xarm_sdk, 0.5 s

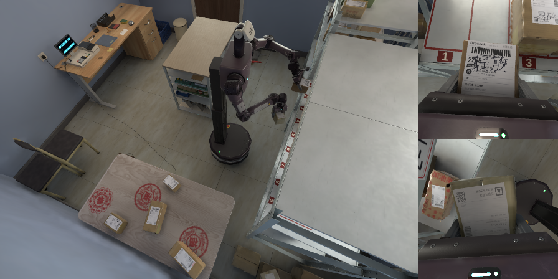R 439 -17 230, 6 -10 -99, -91 -42 -1, 78. L 572 236 384, 58 -9 -81, -15 -99 0, 90. Base. Camera 298 -1158 1748, -22 43 -87, 95 30 -8
right.set_servo_cartesian([439.0, -16.9, 230.3, -179.5, -6.6, -64.9])
right.set_gripper_position(601)
left.set_servo_cartesian([572.0, 235.7, 384.1, 179.8, -35.6, -8.5])
left.set_gripper_position(694)
base.move(0.0, 0.0, 0.0)

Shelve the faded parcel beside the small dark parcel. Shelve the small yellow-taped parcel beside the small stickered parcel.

right.set_servo_cartesian([440.5, -15.9, 230.4, -179.6, -6.6, -64.9])
right.set_gripper_position(531)
left.set_servo_cartesian([672.7, 221.3, 355.2, 179.8, -35.6, -7.9])
left.set_gripper_position(617)
base.move(-0.1, 0.0, 0.0)
